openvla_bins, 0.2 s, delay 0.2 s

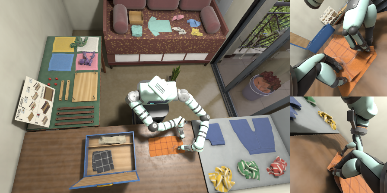R 350 408 1579, -6 60 80, 21 79 -58, 0, tips 11 33 105, 15 43 105, 4 41 105. L 347 499 1535, -11 46 88, 99 4 11, 22, tips 12 -22 104, 18 -56 105, 4 -57 105. Base. Camera 1580, 9 -45 -89

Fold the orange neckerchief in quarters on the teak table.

128 128 128 128 128 128 0 128 128 128 128 128 128 128 128 128 128 130 132 128 128 128 71 128 128 128 128 128 128 128 128 128 128 128 128
